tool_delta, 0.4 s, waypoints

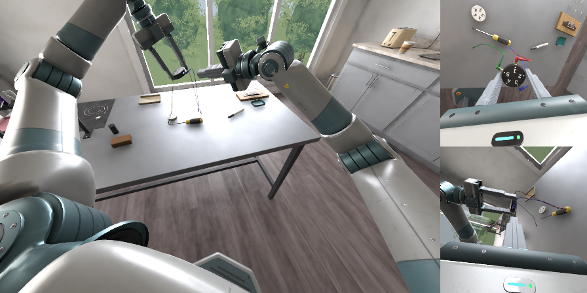R -64 194 541, -77 31 55, 43 89 11, 0. L -171 220 634, 37 92 11, 72 -36 59, 60. Camera 1396, 0 72 69, 100 0 0

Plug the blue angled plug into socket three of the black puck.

R499499503500500500501 L442503508494495495490
